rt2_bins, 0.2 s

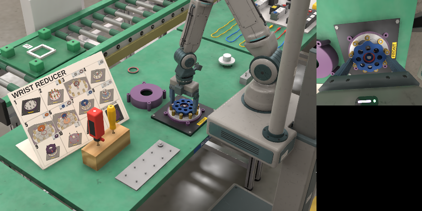R 335 144 59, 0 0 -100, -100 -5 0, 100. Base. Camera -562 1339 1152, 53 -61 -59, -76 -65 0

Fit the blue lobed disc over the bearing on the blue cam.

0 127 128 128 128 128 128 45 128 128 128
